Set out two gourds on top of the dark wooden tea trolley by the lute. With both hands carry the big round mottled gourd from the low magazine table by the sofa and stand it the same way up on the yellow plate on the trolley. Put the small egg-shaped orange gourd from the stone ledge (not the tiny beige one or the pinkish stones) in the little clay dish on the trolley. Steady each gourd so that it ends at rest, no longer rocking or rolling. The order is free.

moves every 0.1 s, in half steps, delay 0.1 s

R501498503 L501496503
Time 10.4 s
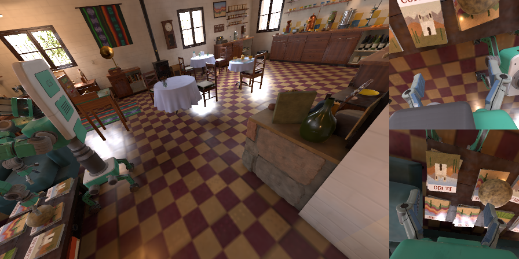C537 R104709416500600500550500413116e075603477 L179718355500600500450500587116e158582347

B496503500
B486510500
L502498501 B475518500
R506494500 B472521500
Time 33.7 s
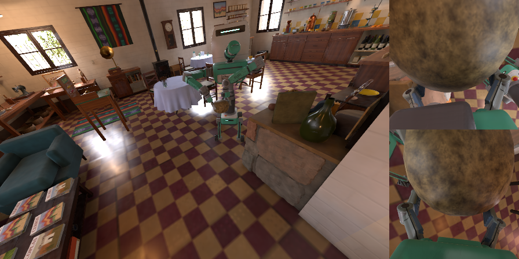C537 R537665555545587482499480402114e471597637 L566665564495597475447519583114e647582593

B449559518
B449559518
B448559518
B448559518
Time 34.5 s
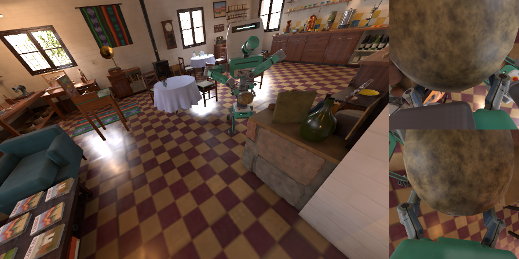C537 R608665584547587487509480402114e533597657 L636665595498597474438519577114e713582633

B451556517
B452555516
B454553516
B456552516
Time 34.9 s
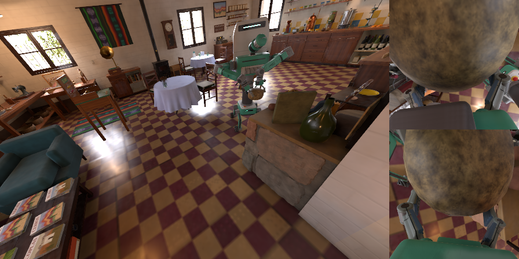C537 R639665599547588489514480403114e561597670 L667665612499597474435519573114e742582653

B457550515
B459548514
B461545514
B463542513
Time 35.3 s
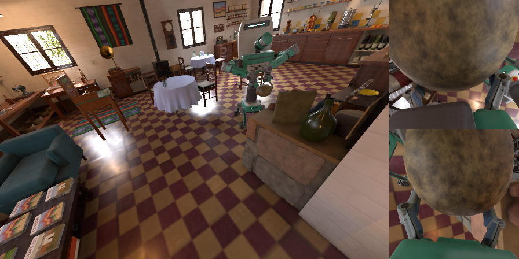C537 R663665612547588491518480404114e580597678 L690665626500597474432519571114e761582668

B465540512
B468538512
B471535511
B473532510
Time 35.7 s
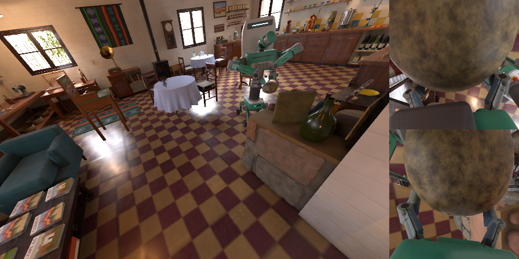C537 R688665627548588492522480404114e604597691 L714665642501597474429519568114e786582688

B475528508
B478525507
B481522507
B485519506
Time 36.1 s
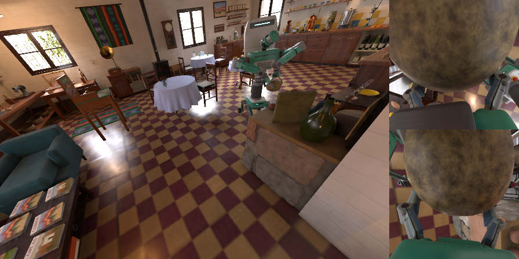C537 R701665636548588493524480405114e617597698 L728665651502597474428519567114e798582700

B488515505
B490511503
B493508502
hold
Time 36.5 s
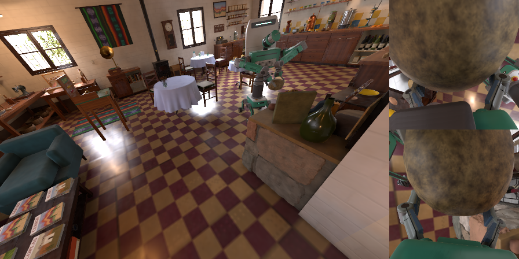C537 R708665640548588494525480405114e623598701 L734665656502597474427519566114e804582705

hold
hold
hold
L488494498501504503500
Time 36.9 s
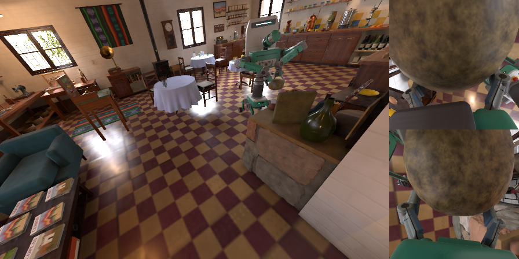C537 R708665640548587494525480405114e623598701 L734665656502597475427519566114e804582705

hold
L490494497
hold
hold
hold
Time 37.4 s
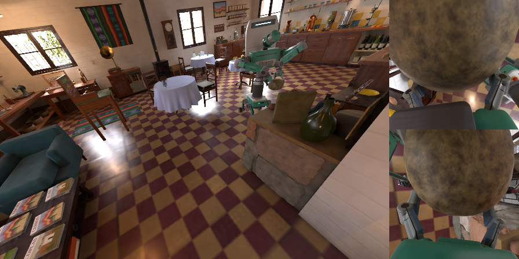C537 R708665640548587494525480405114e623597701 L734665656502597475427519566114e805582705

B503503503
B509507509
B515513516
B521519522
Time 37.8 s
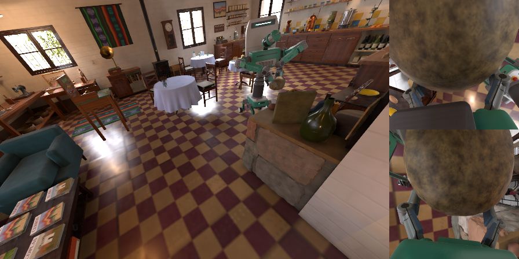C537 R714665637549587495527480406114e628597696 L739665653503597475426519564114e810582704

B527525528
B533530534
B538534540
B542538545
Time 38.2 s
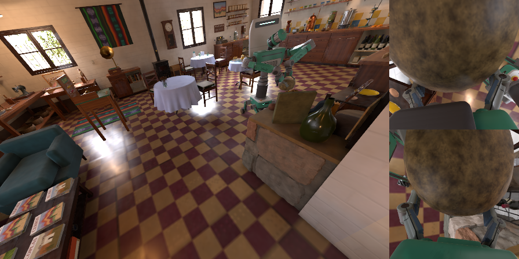C537 R737665625549587499534480408114e644597680 L762665644505597475421519558114e825582701

B546541549
B549545552
B551547554
B553550557
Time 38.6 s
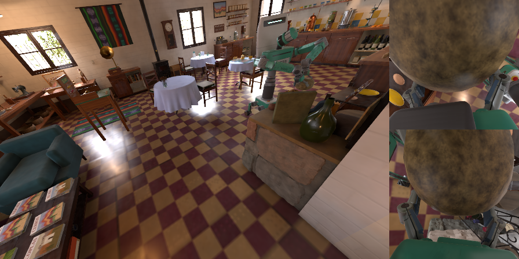C537 R781665610548587506547480414114e679597652 L802665631508597476413519546114e855582697

B554551559
B554551559
B554551558
B553550557
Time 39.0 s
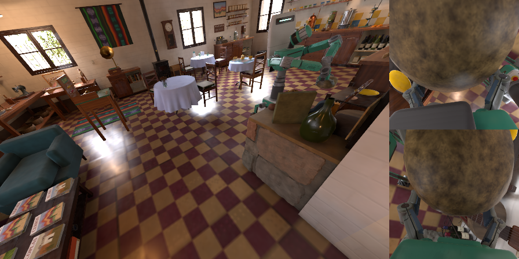C537 R834665600546588514561480423114e726597624 L851665625512597478407518531114e892582698

B551548555
B548545553
B545542549
B542538545
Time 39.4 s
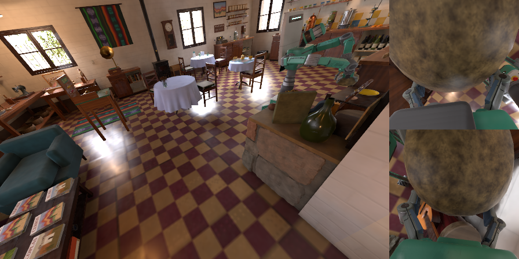C537 R884665599543588521572480434114e774597606 L898665626515597480403518516114e927582705

B538534540
B533530536
B528525530
B522519523
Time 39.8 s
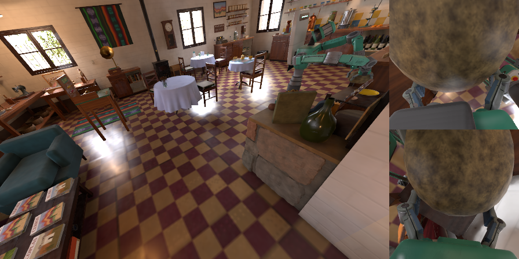C537 R923665603540588526580480443114e818597596 L933665632517597482402518504114e955582715

B516513516
B509508510
hold
hold
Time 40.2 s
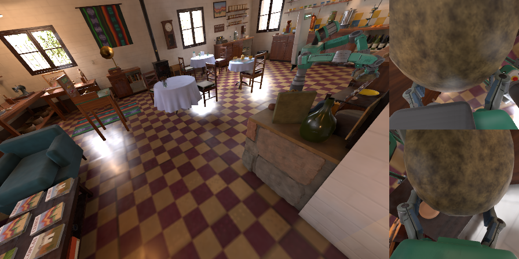C537 R934665606539588528582480446114e829597594 L943665635518597482402518501114e962582718

hold
hold
hold
hold
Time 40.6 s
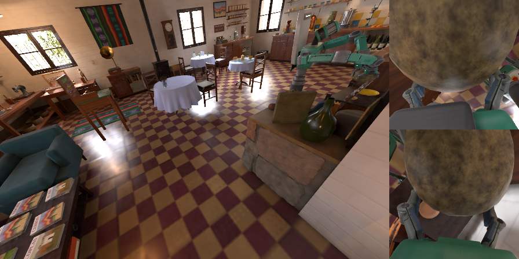C537 R933665605540587528582480446114e829598594 L942665634518597482402519501114e962582718

R531512522 L519510487
R558530516 L544528480
R580550512 L564550476
R584562512 L569560473
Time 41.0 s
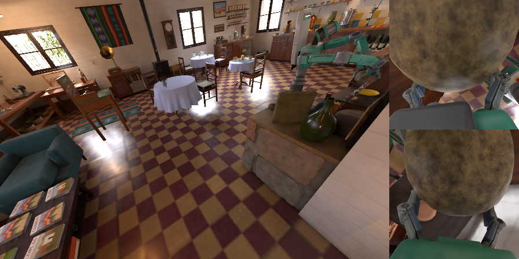C537 R942671603539588528582481446114e838603597 L950671632518597483402518501114e964588718

R581572515 L567572475
R575578515 L558578476
R561582519 L543582478
R545580522 L527580481
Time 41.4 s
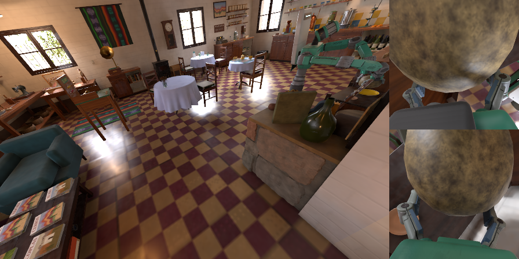C537 R955687600539588528582481446115e854616604 L964688630517597483402518501114e967601717

R532570525 L514568483
R523558528 L504556487
R514544529 L495540488
R509532530 L491528489
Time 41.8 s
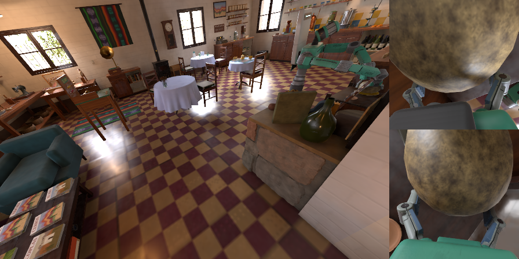C537 R959700600540588527582480446115e859624608 L967700629517597482402518501114e966609715

R509516530 L489510488
hold
L490502491
hold
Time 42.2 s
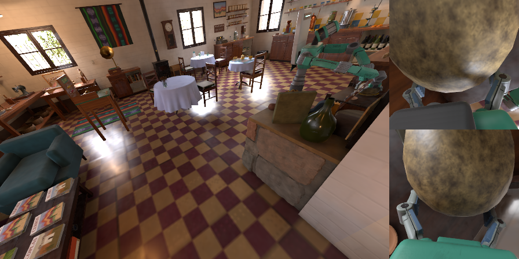C537 R959702599540588527581480445115e860628610 L967702628519597482402519500114e965611714

R509500532501494498510 L490502491501504503510
hold
R508500530 L491502495
R500496519 L491498508499504504500
R492486504 L491488522
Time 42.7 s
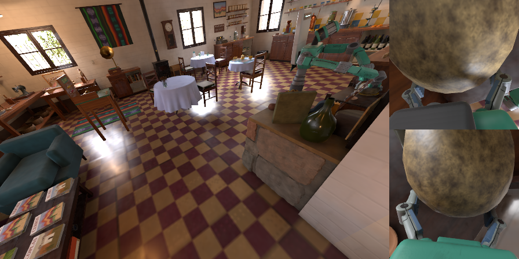C537 R959703600540587528581480445116e860628609 L967702629518597482402519500116e966611715

R492456498498494499500 L495460522
R494426494 L500430515
R496410499 L500410506503494503500
R493408502 L500408508506484508500
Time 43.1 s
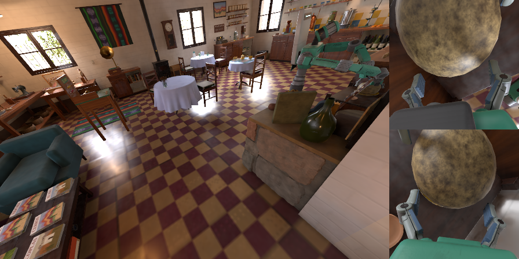C537 R958693599540587528582479447116e857623607 L966693632517597482402518501116e969605718

R477412506e473444479 L501406517508476513500
R457422512 L502406534508472513500
R431436518 L502408555508474513500e518444535
R411450525 L501414570507476511500
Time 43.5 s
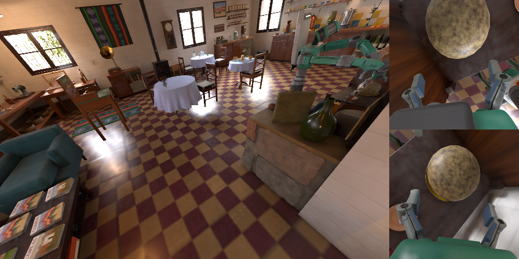C537 R950675601540587528582479448116e846608600 L967672638511599490402509483116e972591724

R397464527 L503422578505480510500
R395472528 L502430580506484508500
R395478528 L504434583506486508500
R393482528 L504438583506486506500
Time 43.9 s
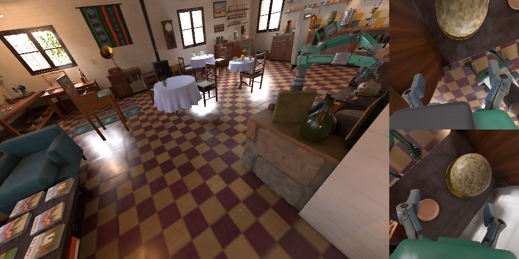C537 R931669606541587528582478448116e830601594 L967659651507600494404505472116e976582734

R391484527 L503440585505488506500
R391486527 L504442583505488506500
R392488529 L508444588505488506500
R394490530 L511446591505488504500
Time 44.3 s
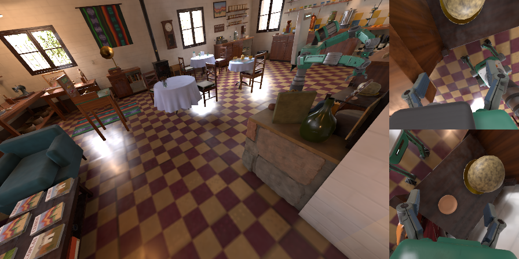C537 R908667610541587528582478447116e808597591 L966647667502600496406501465109e981574749

R396490531 L515446595506488502500
R398490531 L513450594505488504500
R408494526 L505456577505490506500
R421496519 L502464561
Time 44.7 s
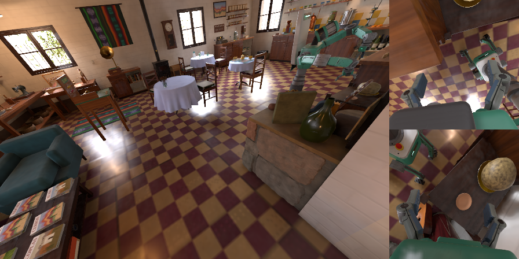C537 R888665617541587528582478448116e786597593 L968636685500600499409499458114e984569767

R451498510 L500478534502496501500
R480500504 L500492513
hold
hold
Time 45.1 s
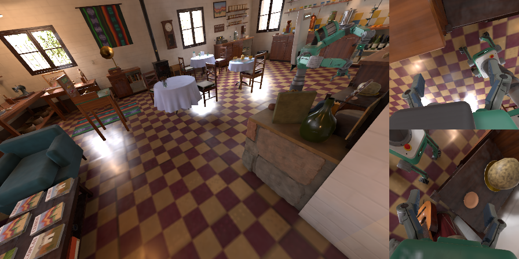C537 R879665618540587528583479448116e774600596 L968632691499600500410499456116e985567774

hold
hold
B500498498
B499493491
B498486480
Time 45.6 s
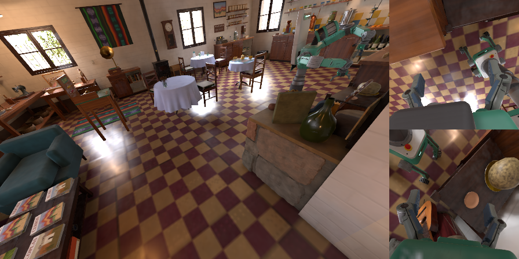C537 R878665618540587528582479447116e773600596 L968633690499600500410499456116e984567772

B496478468
B495470458
B493463448
B492457440
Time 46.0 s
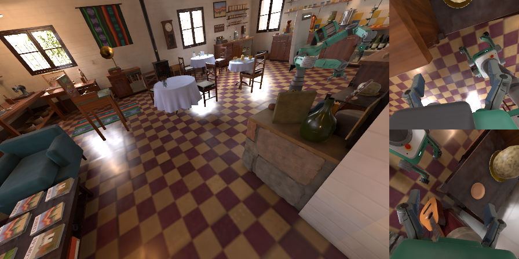C537 R863665612542587525578479441116e756600598 L958633677498600500407498464116e980567757

B490453432
B489450426
L499496504500500500500 B488447421
B488445419
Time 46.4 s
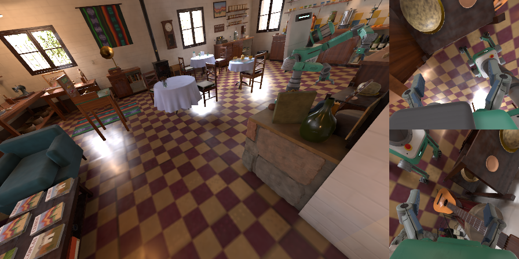C537 R815665601547587515563479425116e703600614 L922633643499600500401499485116e960567712

B488443416
B488443416
B488444419
B488446422
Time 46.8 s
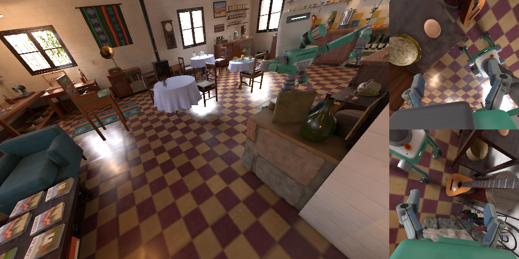C537 R770665600549587505546479414116e668600632 L884633619499600501400499506116e939567683

R501496503 B489450426
B490454432
B492459440
B493465449
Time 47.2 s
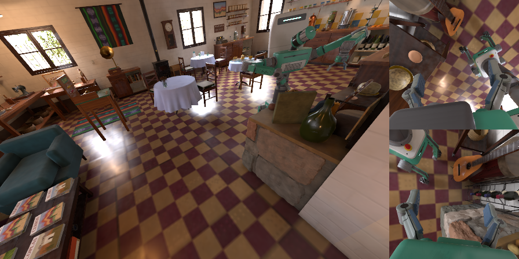C537 R724665610549587495526479406116e632600663 L839632604500600501404499527116e907567655

B495472458
B496479468
B498486480
B499493491
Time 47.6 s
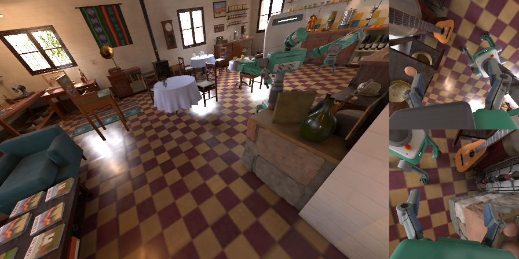C537 R698665620548587488514479403116e614600684 L812632600500600501408499539116e886568642

B505495496
B513489493
B523479488
B532469483
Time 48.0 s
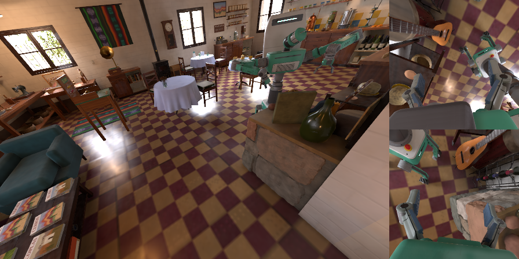C537 R693664620547588487512479403116e607600686 L806633596498600501409498542116e877567634

B540462479
B545457476
B548456474
B548456474
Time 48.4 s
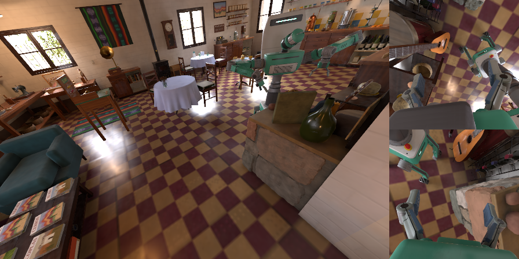C537 R672665611546587484506479402116e592600683 L783633581499600501412499547116e859567616

B546458475
B542462477
B536468480
B528475484
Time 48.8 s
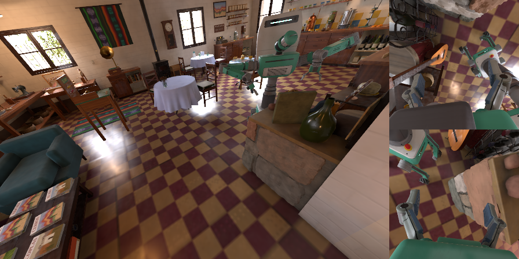C537 R644665601546587481499479402116e570600677 L753633563500600501415499553116e832567593

B518483490
B508492495
hold
hold
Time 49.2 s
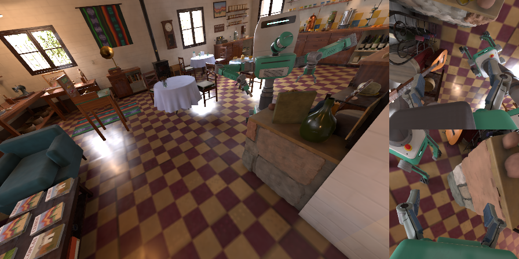C537 R631665597545587480496479402116e561600676 L739632556500600501417499556116e821568583

hold
hold
hold
hold
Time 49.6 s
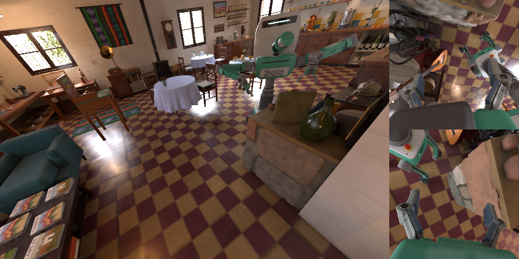C537 R633665597544587480496479402116e561600676 L741633556499600501417499556116e820567583

hold
hold
hold
L492508472499496502479
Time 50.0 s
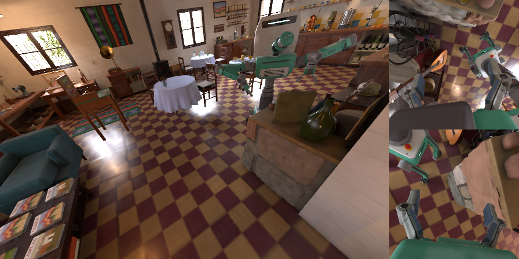C537 R632665597545587480496479402116e561600676 L740632556500600501417499556116e820567583

L482518444498490506460
L472528420498486508460
L470532413497484510460
L469538411495482509500
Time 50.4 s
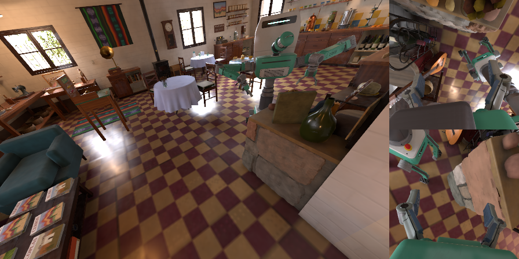C537 R632665597545587480496479402116e561600676 L736636546497600500414497551116e815570580

L471542411495482509460
L471546411495482511475
L472548416495480511500
L474550421495482511500
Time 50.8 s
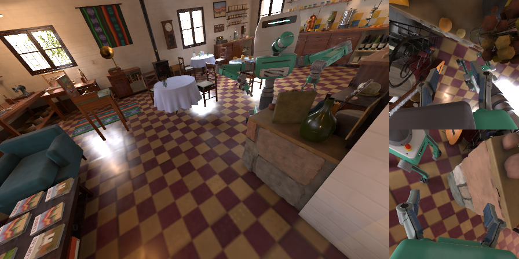C537 R632665597545587480496479402116e561600676 L729645527490600498409492540062e806578574

L476552428495484509500
L481550440496490505500
L485542453
L491524474
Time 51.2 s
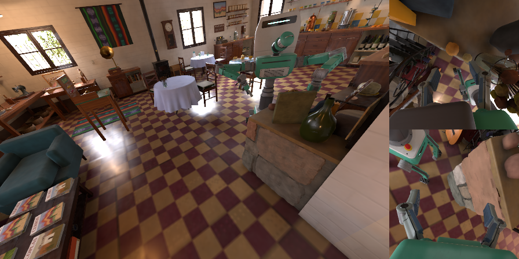C537 R632665597545587480496479402116e561600676 L724656512486599495405488530061e797588569

hold
hold
hold
L499528497
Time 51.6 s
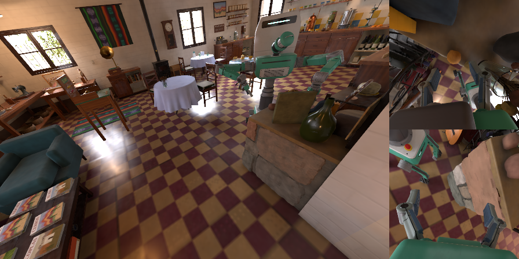C537 R632665597545587480496479402116e561600676 L723660509485599494405488530061e794591568

L493558496497500501500
L491574495
L491564495
L492550498
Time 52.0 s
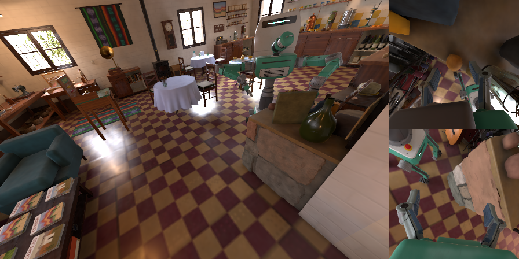C537 R632665597545587480496479402116e561600676 L721671507485599493405488530061e791598566

L496536499
L500518500
hold
hold
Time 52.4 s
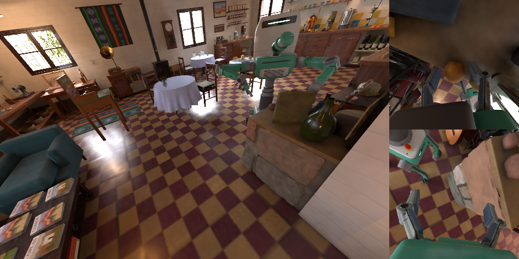C537 R632665597545587480496479402116e561600676 L720678507485599493405488530061e789601566

L501496503500500500472
hold
hold
hold
hold
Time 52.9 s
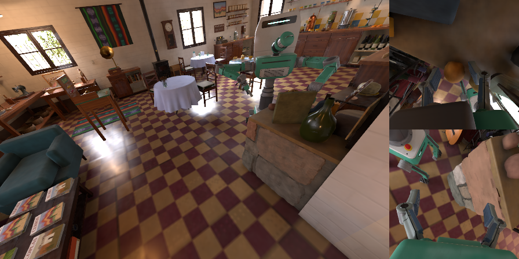C537 R632665597545587480496479402116e561600676 L720678507485599493405488530050e789601566

hold
hold
L504496501500500500493
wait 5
L503474503
L505448506e499470504
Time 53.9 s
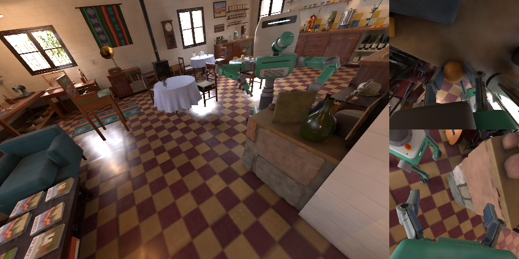C537 R632665597545587480496479402116e561600676 L720678507485599493405488530040e789601566

L512420514
L521410525
L536406538
L549414553
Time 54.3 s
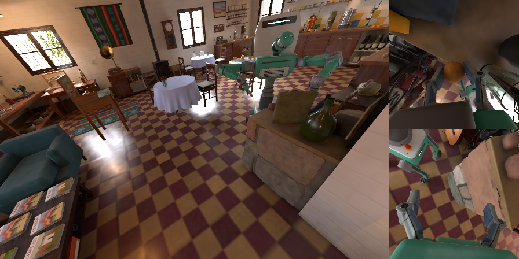C537 R632665597545587480496479402116e561600676 L723662510485599493405488530040e797589569

L561428567
L568446578
L574464584502498501500
L578476585502494501500
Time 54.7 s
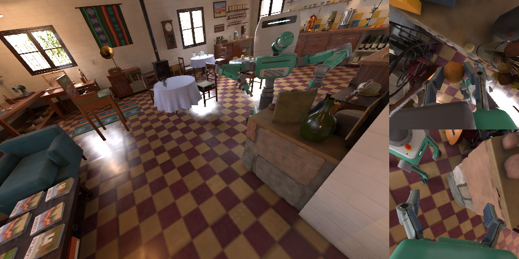C537 R632665597545587480496479402116e561600676 L735649524485599492405488530040e816579576

L581484584503486499500
L584488581503480499500
L589492578503476499500
L593496573502476501500
